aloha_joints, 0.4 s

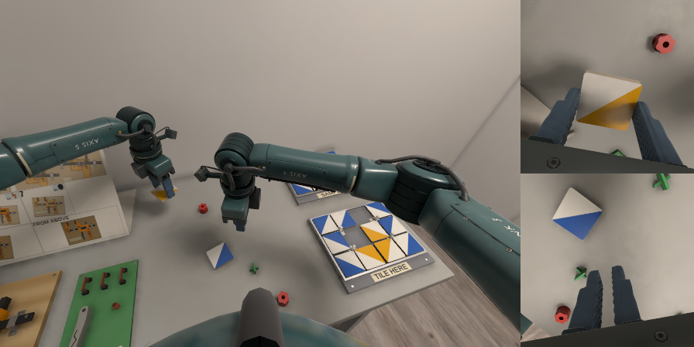R joints 72 7 -84 86 -108 93 -4, 430 44 120, 0 0 -100, 99 -14 0, 12. L joints 80 41 -91 74 -95 81 -5, 552 274 113, 0 0 -100, -61 -79 0, 55. Torso joints 487. Base. Head 0 42. Camera 113 0 571, 74 0 -67, 0 -100 0
[1.397, 0.717, -1.582, 1.284, -1.665, 1.415, -0.081, 0.50, 1.259, 0.116, -1.458, 1.494, -1.887, 1.615, -0.076, 0.11, 0.487, 0.000, 0.000, 0.000, -0.002, 0.741]

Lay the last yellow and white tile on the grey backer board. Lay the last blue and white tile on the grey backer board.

[1.397, 0.718, -1.582, 1.285, -1.665, 1.415, -0.082, 0.41, 1.203, 0.070, -1.412, 1.519, -1.950, 1.673, 0.683, 0.60, 0.488, 0.000, 0.000, 0.000, -0.003, 0.740]
